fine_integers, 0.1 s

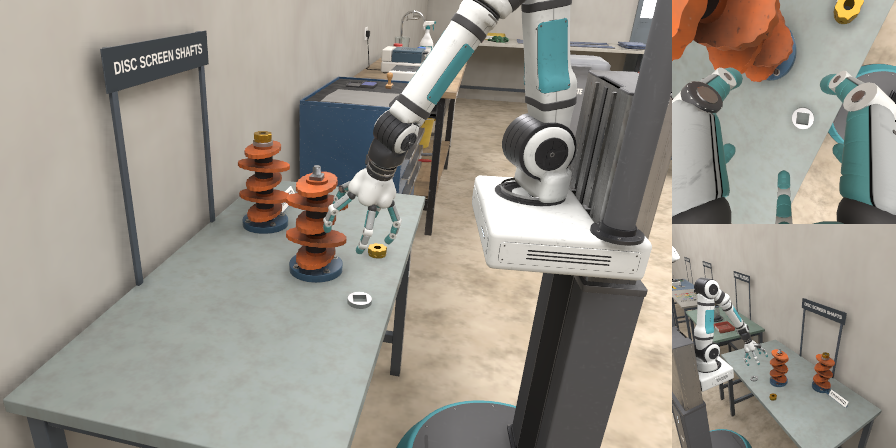R 422 21 191, 28 -22 -94, -69 63 -35, 135, tips 0 -81 147, 70 -23 147, 43 59 147, -43 59 147, -70 -23 146. Base. Camera 332 1154 703, 11 -91 -41, -99 -13 2
42246,2052,19060,-11963,26785,-4706,13543,0,-8063,14665,6971,-2273,14674,4323,5934,14658,-4308,5904,14653,-6986,-2255,14650,0,0,0

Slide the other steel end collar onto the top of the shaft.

43386,2955,14899,-13680,25822,-4778,12844,0,-7263,14665,6871,-2273,14674,4323,5834,14658,-4132,5775,14655,-6885,-2255,14650,10,24,0
